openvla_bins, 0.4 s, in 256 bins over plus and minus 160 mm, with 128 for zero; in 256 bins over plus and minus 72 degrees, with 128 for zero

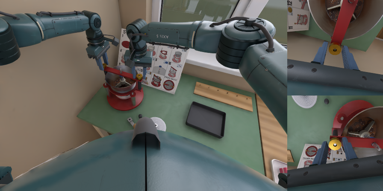R -20 -94 592, 0 61 79, -99 -8 7, 37. L -203 -156 639, -1 61 79, -33 74 -58, 37. Base. Head 1 53. Camera 621, 0 -61 -79

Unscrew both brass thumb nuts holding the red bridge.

128 128 128 129 179 194 85 128 128 128 127 179 194 86 128 128 128 128 128
